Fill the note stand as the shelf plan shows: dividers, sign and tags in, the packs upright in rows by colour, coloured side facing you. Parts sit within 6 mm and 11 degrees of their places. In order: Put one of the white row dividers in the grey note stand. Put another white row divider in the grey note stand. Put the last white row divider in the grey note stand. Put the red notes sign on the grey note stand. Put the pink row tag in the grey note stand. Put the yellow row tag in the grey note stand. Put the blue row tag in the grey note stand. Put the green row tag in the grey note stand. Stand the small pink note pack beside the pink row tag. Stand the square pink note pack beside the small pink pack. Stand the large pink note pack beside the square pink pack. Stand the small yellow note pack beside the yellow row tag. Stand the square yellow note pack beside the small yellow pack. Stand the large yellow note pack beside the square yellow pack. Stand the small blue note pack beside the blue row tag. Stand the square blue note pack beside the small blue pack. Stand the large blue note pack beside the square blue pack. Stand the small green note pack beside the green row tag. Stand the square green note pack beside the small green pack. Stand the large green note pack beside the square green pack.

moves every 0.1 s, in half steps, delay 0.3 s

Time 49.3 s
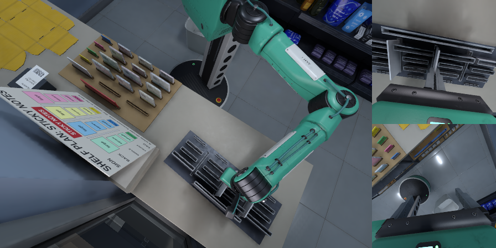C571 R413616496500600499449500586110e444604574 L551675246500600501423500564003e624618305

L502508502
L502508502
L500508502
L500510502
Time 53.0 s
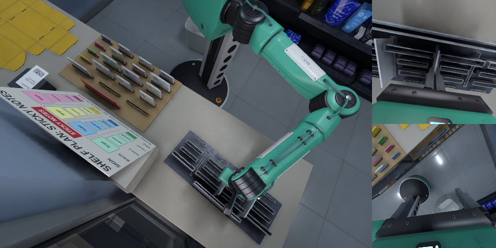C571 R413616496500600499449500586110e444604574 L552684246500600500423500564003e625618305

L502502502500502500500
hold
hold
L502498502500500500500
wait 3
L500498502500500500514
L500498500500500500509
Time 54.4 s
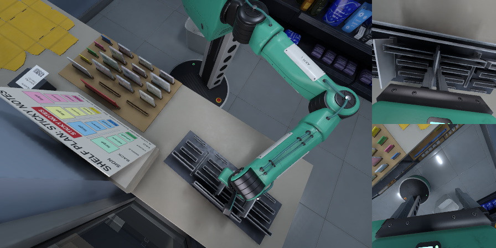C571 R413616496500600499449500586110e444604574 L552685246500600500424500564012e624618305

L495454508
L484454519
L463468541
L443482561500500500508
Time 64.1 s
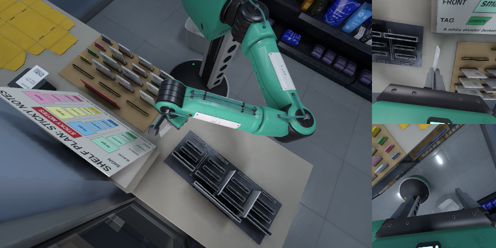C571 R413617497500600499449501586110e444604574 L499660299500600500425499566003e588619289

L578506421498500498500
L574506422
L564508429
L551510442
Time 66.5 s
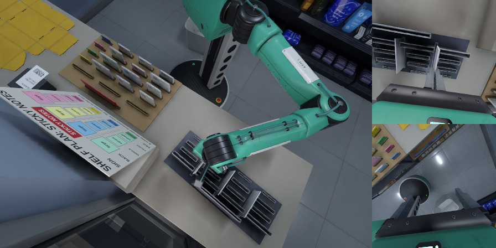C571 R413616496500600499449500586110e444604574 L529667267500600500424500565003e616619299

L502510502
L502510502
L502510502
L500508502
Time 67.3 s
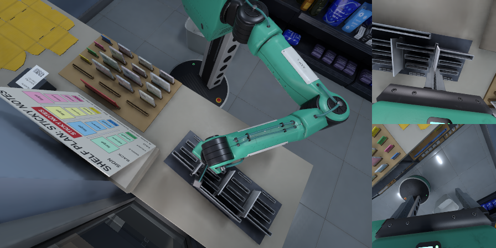C571 R413616496500600499449500586110e444604574 L528672267500600500424500565003e616619299

L500510502
L500510502
L502508502
L502508502
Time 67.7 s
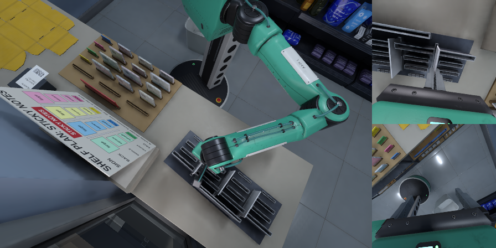C571 R413616496500600499449500586110e444604574 L528674267500600500424500565003e616619299

L502510502
L500510500
L500510500
L502510502
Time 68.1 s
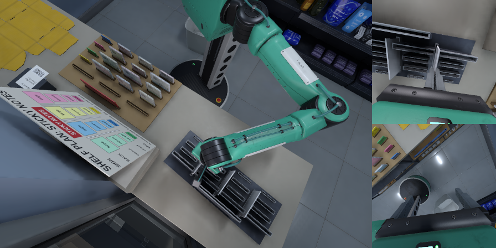C571 R413616496500600499449500586110e444604574 L528677267500600500424500565003e616619299

L502508502
L502508502
L500510502
L500510502
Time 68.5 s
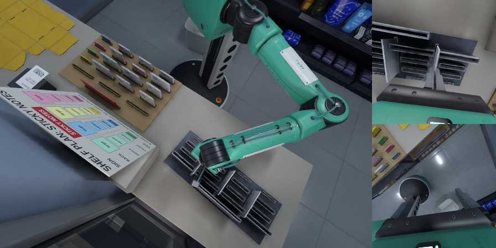C571 R413616496500600499449500586110e444604574 L528680267500600500424500565003e616619299

L500510502
L502510502500500502500
L502510502
L502510502
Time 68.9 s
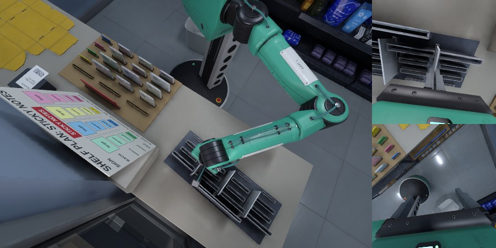C571 R413616496500600499449500586110e444604574 L528682267500600500424500565003e616619299

L500508502
L500498502
hold
hold
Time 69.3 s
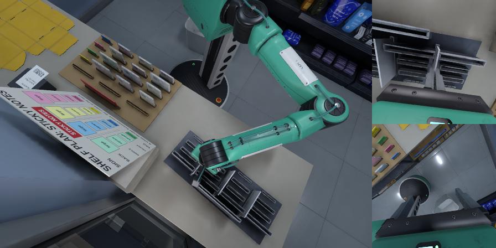C571 R413616496500600499449500586110e444604574 L529684267500600500424500564003e616619299

hold
hold
hold
L500498502500500500514
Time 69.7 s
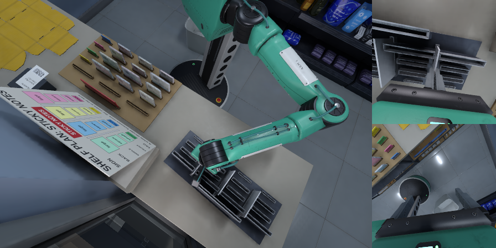C571 R413616496500600499449500586110e444604574 L528684267500600500423500564003e616619299

L500498502500500500509
hold
L502498500
hold
L502488502
L502474502
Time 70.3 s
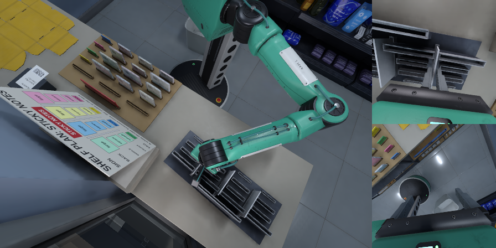C571 R413616496500600499449500586110e444604574 L528684267500600500423500564012e616619299

L498458504500510500500
L495452508500524500500
L478460528500534500500
L460474549500538500508
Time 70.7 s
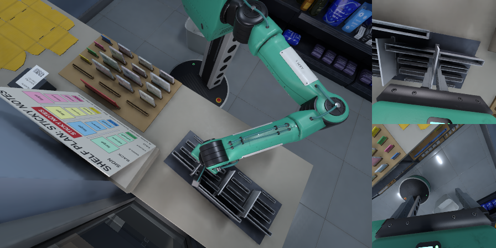C571 R413616496500600499449500586110e444604574 L528682267500600500423500564012e616619299

L443488567500538500500
L432496576500538500500
L426498580500540500500
L424498578502540500500
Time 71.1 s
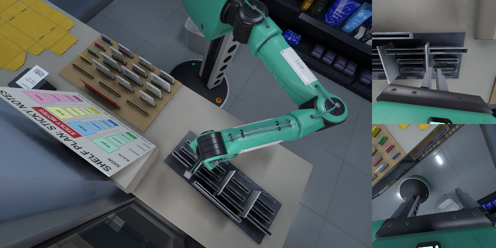C571 R413616496500600499449500586110e444604574 L524674272500600500439500580012e614619298

L422498577502540500500
L420498573500538500500e416508473
L419500571500538500500e412510477
L417498569500538502500e402514482
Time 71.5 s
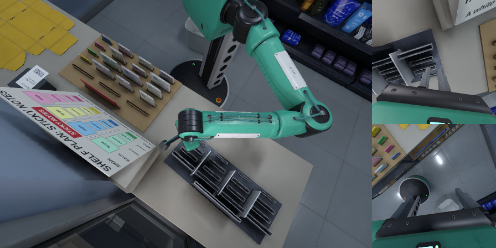C571 R413617496500600499449500586110e444604574 L509674288500600500465500594020e602622293

L415500567500540502500e397516486
L413498563500540500500e391514491
L410498559500538500500e387512497
L408498560500538502500e388508503
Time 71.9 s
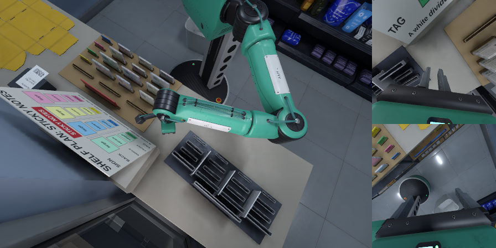C571 R413616496500600499449500586110e444603574 L491674303500600500493500600020e583625288

L410500557500538502500e392506509
L408498556500540502500
L408498552500538500500
L406498550500536500500
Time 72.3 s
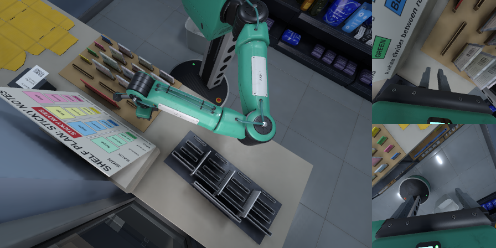C571 R413617497500600499449500586110e444604574 L472674316500600500521500598020e560627287

L406498548500528502500
L404498548500518502500
L405498544500508502500e401492544
L403498544
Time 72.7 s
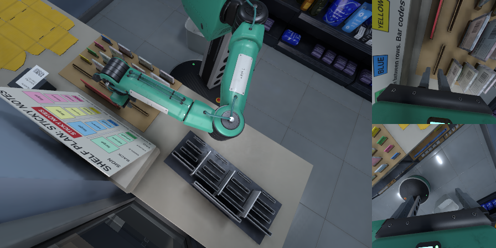C571 R413617497500600499449500586110e444604574 L452674328501600500548500588020e537628292

L407498540
L413498535
L430500526
L451500516
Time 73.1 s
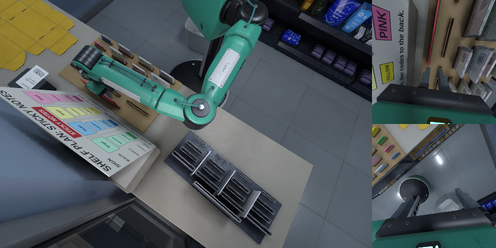C571 R413617497500600499449500586110e444604574 L431673338501600500555500583020e516627301

L475500508
L492498503
hold
hold
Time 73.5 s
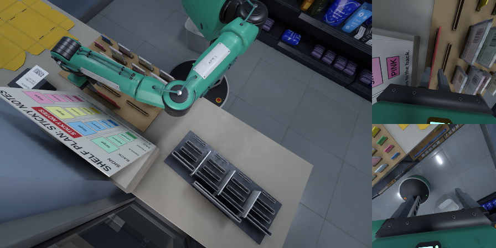C571 R413617497500600499449501586110e444604574 L415674344501600500555500583020e502627311

hold
hold
L504500498
L504500496
hold
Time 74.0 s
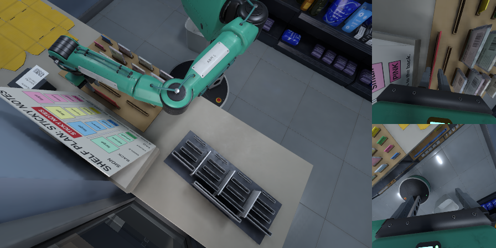C571 R413617497500600499449501586110e444604574 L414674345500600500555500583020e501627312

hold
L504498500
hold
L502502500500502500500
L502516502
L502528502500504500500
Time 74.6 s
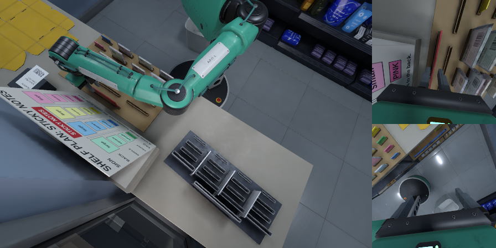C571 R413617497500600499449501586110e444604574 L414674344500600500555500583020e501627312

L502534500
L502534500
L502528500
L502518500
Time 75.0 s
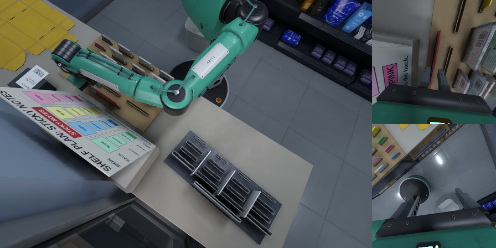C571 R413617497500600499449501586110e444604574 L414678345500600500557500582020e501629312

L504508500
L504502500
hold
L502498500500500500480
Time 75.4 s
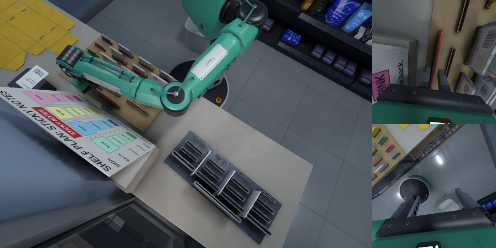C571 R413617497500600499449501586110e444604574 L413684345500600500557500582020e501632312

hold
hold
hold
hold
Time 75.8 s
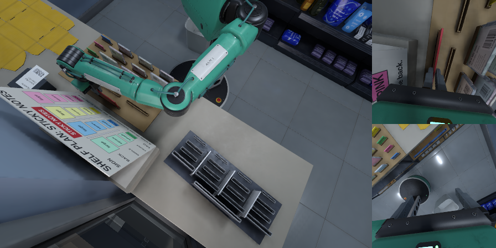C571 R413617497500600499449501586110e444604574 L414684345500600500557500582004e502633312

hold
L504482500
L504466500e496480500
L508450497e502474496
L517444493e509472489
L544454478
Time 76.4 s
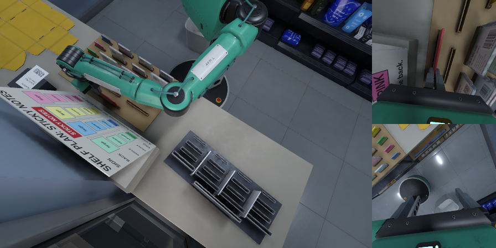C571 R413617497500600499449501586110e444604574 L414683345500600500557500582003e502632312

L571466464
L591478455
L600482452
L604482451
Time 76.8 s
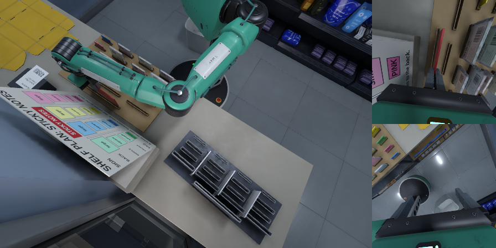C571 R413617497500600499449501586110e445604574 L418673343500600500557500582003e505627309

L604482451e597494454
L604482451e597490460
L604482449500502500500e602492466
L604484449500504500500e604492472
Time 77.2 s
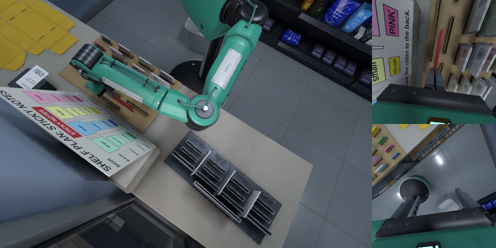C571 R413617497500600499449501586110e445604574 L437669333499600500557500582003e523626297

L604484447502504498500
L602484446502504498500
L600482444
L598482444500504500500
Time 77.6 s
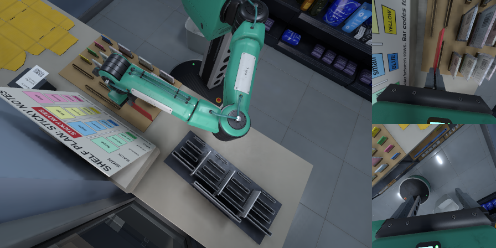C571 R413617497500600499449501586110e445604574 L459665322499600500558501581003e546624289

L598482442
L595482438500504498500
L593482434500504498500
L591482432500504500500
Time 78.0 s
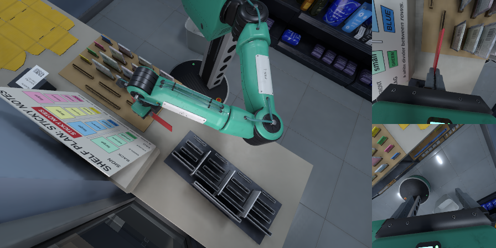C571 R413617497500600499449501586110e444604574 L480662310499600500560500580003e569623287

L589482429498504500500
L584482425
L580482421500502498500
L576482418500502500500
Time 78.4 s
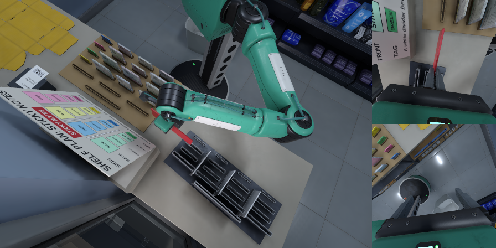C571 R413617496500600499449501586110e444604574 L499659296500600501562500578003e591621290

L573482414
L567482412498502500500
L563482409
L556482403
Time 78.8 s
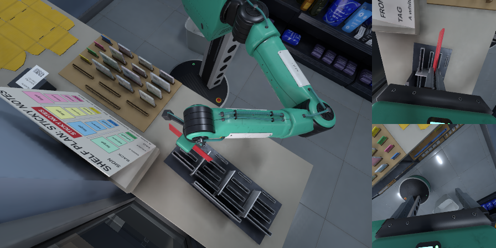C571 R413617496500600499449501586110e444604574 L516655279500600501564500577003e606619295

L550484402
L546486398
L540490398
L531496407
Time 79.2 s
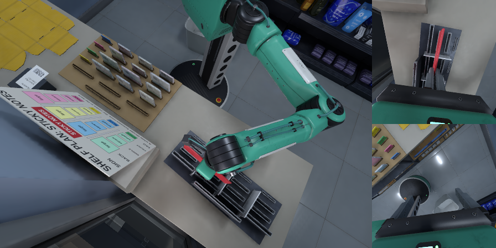C571 R413616496500600499449500586110e444604574 L529652260499600501565500576003e612618297

L522502422
Re500498498 L512512447e475498490
L506520471
L503512488
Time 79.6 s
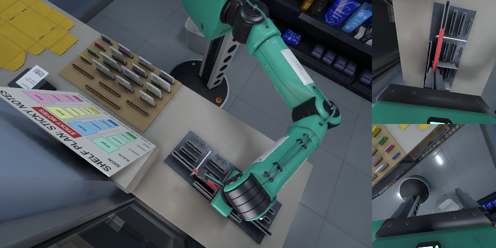C571 R413616496500600499449500586110e444604574 L537650238499600501565500576003e608619295

hold
hold
hold
hold
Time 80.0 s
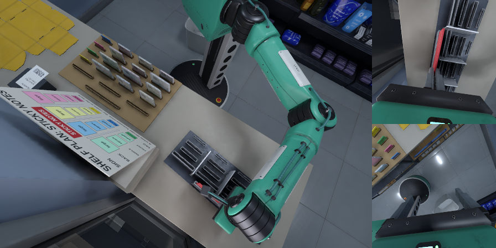C571 R413616496500600499449500586110e444604574 L539654230500600500565500576003e605619294

hold
L498496506
L496496506
hold
L500498502
hold
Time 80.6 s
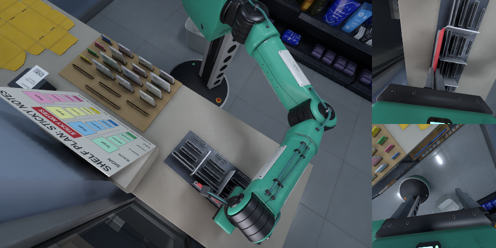C571 R413616496500600499449500586110e444604574 L539654230500600500565500576003e605619294

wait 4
L502498502
L504502504
L504506506500498500500
L504508504
L502508502
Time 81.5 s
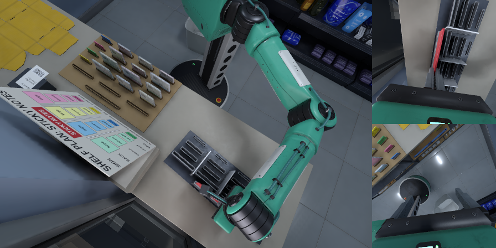C571 R413616496500600499449500586110e444604574 L539654231500600500565500576003e605619294

L502508502
L500510502
L500510502
L500508502
